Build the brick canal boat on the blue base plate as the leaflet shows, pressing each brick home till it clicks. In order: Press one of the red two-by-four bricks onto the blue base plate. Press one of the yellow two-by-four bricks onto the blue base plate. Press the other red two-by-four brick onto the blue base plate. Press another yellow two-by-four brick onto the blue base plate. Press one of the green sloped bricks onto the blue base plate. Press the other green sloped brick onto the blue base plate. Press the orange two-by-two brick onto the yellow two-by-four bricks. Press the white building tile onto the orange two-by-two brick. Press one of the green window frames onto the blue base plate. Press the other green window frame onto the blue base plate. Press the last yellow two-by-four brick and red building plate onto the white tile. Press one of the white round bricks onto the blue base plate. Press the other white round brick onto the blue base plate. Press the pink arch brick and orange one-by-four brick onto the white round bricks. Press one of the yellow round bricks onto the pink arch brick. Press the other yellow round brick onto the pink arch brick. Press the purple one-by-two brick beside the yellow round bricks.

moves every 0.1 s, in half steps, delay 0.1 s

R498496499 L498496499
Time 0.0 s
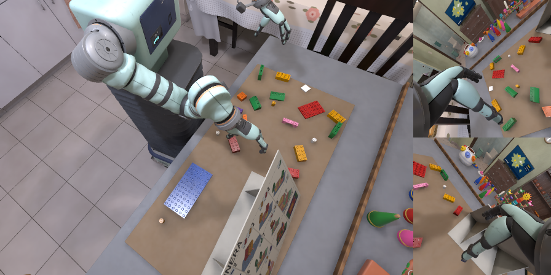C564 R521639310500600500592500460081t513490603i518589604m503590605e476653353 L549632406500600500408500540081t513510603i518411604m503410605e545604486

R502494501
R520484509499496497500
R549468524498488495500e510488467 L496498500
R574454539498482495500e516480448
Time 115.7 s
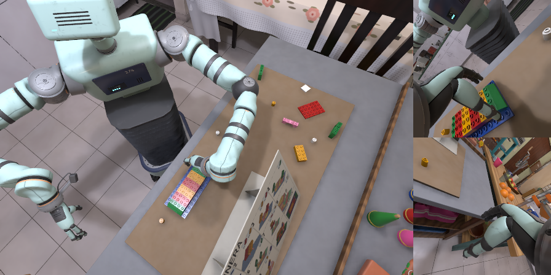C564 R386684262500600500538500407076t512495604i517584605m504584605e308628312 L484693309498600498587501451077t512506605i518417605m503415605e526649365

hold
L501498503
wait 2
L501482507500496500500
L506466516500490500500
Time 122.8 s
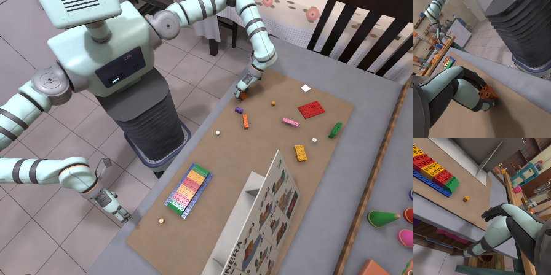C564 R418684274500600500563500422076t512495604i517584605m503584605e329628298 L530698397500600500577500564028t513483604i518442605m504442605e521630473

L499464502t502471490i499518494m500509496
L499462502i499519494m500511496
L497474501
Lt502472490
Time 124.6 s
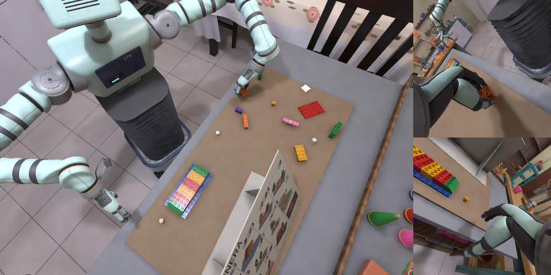C564 R418684274500600500563500422076t512495604i517584605m503584605e329628298 L528690394500600501576500565026t514480604i518442605m503442605e521629471

L454486412500494500500e526532441
L450488406500494500500
L450488406499492502500
L447490407499492502500
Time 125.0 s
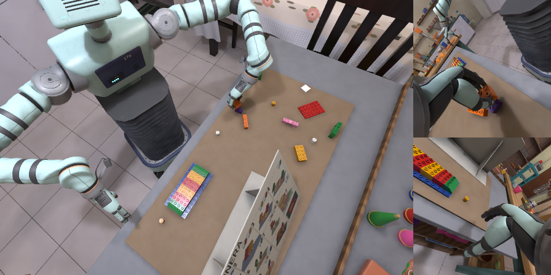C564 R418684274500600500563500422076t512495604i517584605m504584605e330628298 L518688374500600501573499569026t514480604i518442605m503442605e526636457

L447492407500494500500
L447492407498494499500
L447492407498492499500
L447492407499492502500
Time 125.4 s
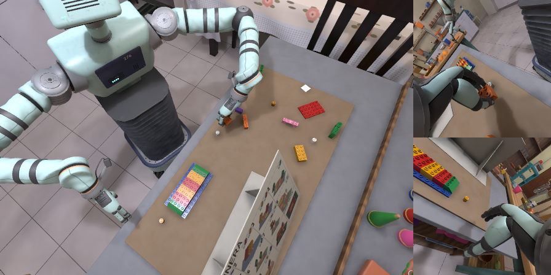C564 R418684274500600500563500422076t512495604i517584605m504584605e329628298 L507687353500600502569499572026t514480604i518442605m503442605e528641438

L447492407499492502500
L449492408498492499500
L447494407498494499500e476502404
L447494407498494499500
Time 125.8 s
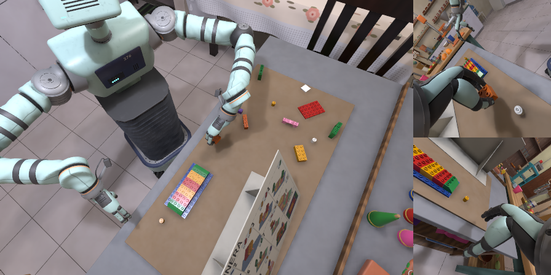C564 R418684273500600500563500422076t512495604i517584605m504584605e329628298 L495686332499600502565499576026t513480604i518442605m503442605e524643417

L447492407497492501500
L448492409499492502500
L448492409500494500500
L448496409498494499500
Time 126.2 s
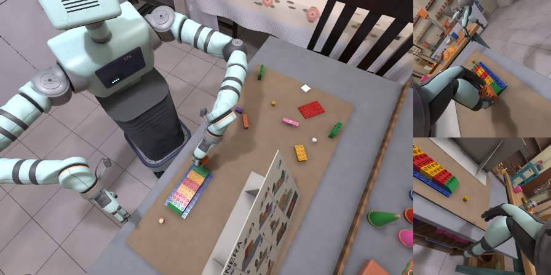C564 R418684273500600500563500422076t512495604i517584605m504584605e329628298 L483684312498600503561499579026t513480604i518442605m503442605e514643396

L452502416498492499500
L466520443
L483532473497496501500
L498524495
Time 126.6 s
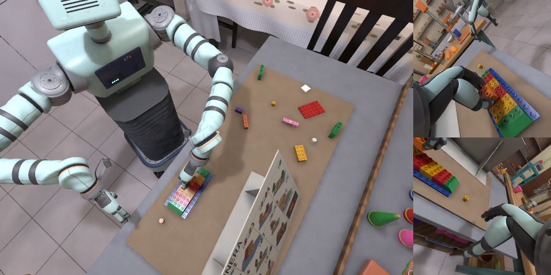C564 R418684273500600500563500422076t512495604i517584605m503584605e329628298 L474687296498600503558499581026t513480604i518442605m503442605e503645384

L501506503
hold
hold
hold
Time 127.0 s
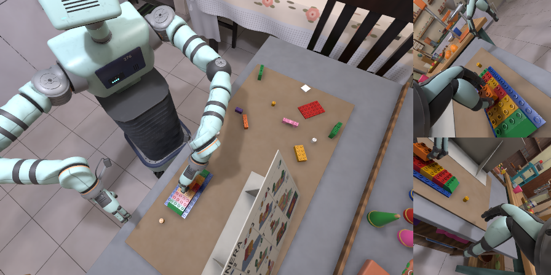C564 R418684274500600500563500422076t512495604i517584605m504584605e329628298 L474690295498600502557500582026t513480604i518442605m503442605e503645384

hold
L503498503
L504496506
L502496505
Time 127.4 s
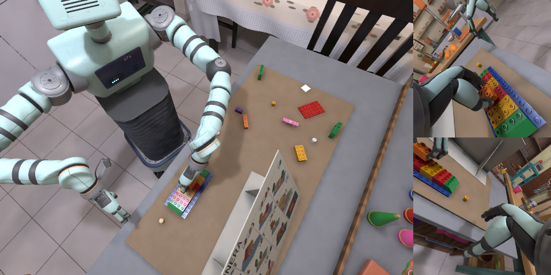C564 R418684273500600500563500422076t512495604i517584605m504584605e329628298 L474690295498600502557500582026t513480604i518442605m503442605e504646385

hold
hold
L498504504498498499500
L497510503499496497500
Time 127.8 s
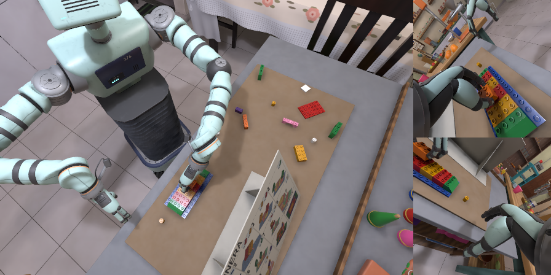C564 R418684273500600500563500422076t512495604i517584605m503584605e329628298 L474690295498600501557500582026t513480604i518442605m503442605e504646385

L497510501
L499508502
L500504504
hold
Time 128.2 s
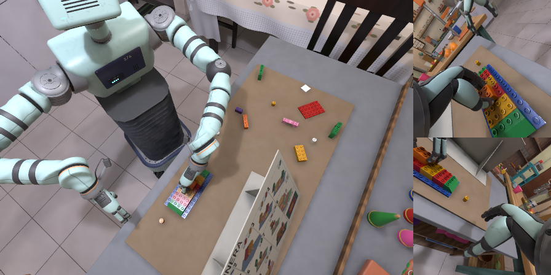C564 R418684273500600500563500422076t512495604i517584605m503584605e329628298 L474693295499600502556499583026t513480604i518442605m503442605e503647385

hold
L501504503
L501508503
L500512504
L501516503
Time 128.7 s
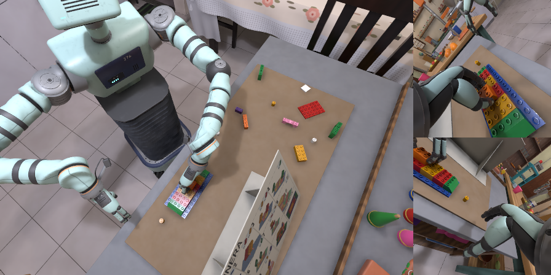C564 R418684274500600500563500422076t512495604i517584605m504584605e329628298 L474693295499600501556500583025t513480604i518442605m503442605e503648385

L501514503
hold
hold
L500506504t502485497i500509498m500505499
L500502504t500499500i500500501m500501500
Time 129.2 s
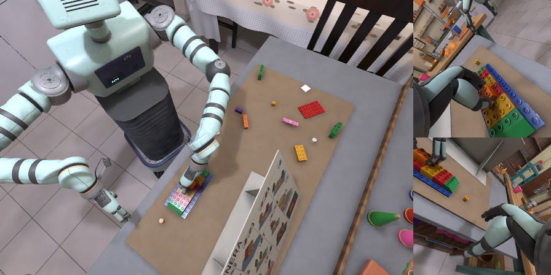C564 R418684274500600500563500422076t512495604i517584605m504584605e330628298 L474694295499600501556500583026t513480604i518442605m503442605e503648385

L500500504t500501500i500499500m500499500
L500498504498500499500t500501500i500499500m500499500
Lt500502500i500498500m500498500
L498494504t500502500i500498500m500497500
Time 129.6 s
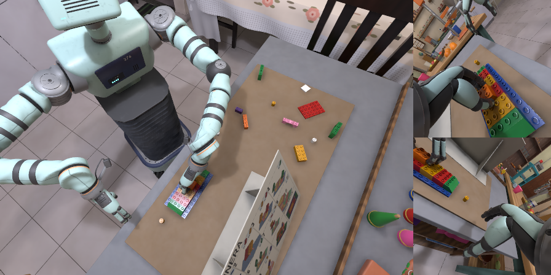C564 R418684273500600500563500422076t512495604i517584605m504584605e329628298 L474694295499600501556500583030t513483605i518440606m503440605e504648385

L498488504t500508500i500491500m500491500
L499480502t500507500i500493500m500493500
L501470503t500504500e498480495
L500466504
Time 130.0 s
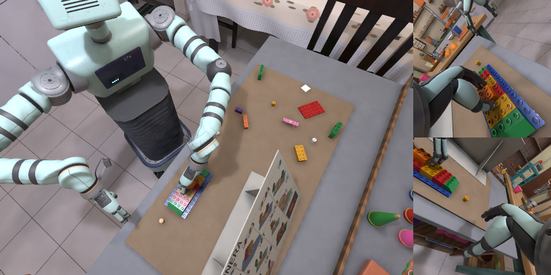C564 R418684273500600500563500422076t512495604i517584605m504584605e329628298 L474691295499600501556500583044t513489605i518433606m503432605e504645385

L498476504
hold
hold
hold
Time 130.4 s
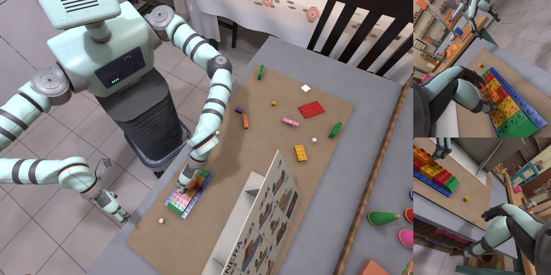C564 R418684273500600500563500422076t512495604i517584605m504584605e329628298 L474688295499600501556500583045t513489605i518432606m503432605e504643385

Li499499500m500501500
Lt499505501i498494501m500510496
Lt500512500i497486500m501525482
Lt500518499i496482498m502529467
Lt500516498i496486497m502519464
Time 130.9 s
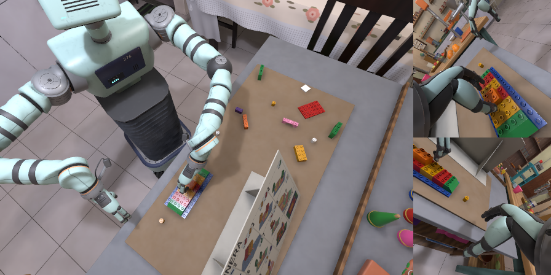C564 R418684273500600500563500422076t512495604i517584605m504584605e329628298 L474688295499600501556500583048t513497605i516422606m504451594e504643385

Lm501507479
Li499497499m500502492
Lm500500496
hold
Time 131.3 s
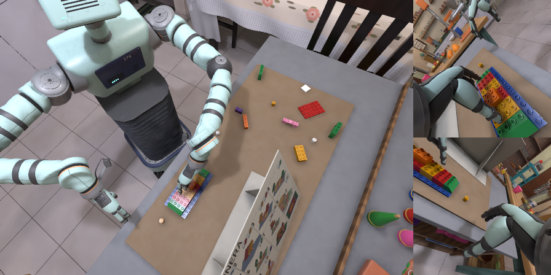C564 R418684273500600500563500422076t512495604i517584605m504584605e329628298 L474688295499600501556500583060t513510603i513411604m505464566e504643385

hold
L510486513500490500500t500492501i500509500
L523476523500480500500t500489497i500516492
L540474539500472500500t500486491i500516488
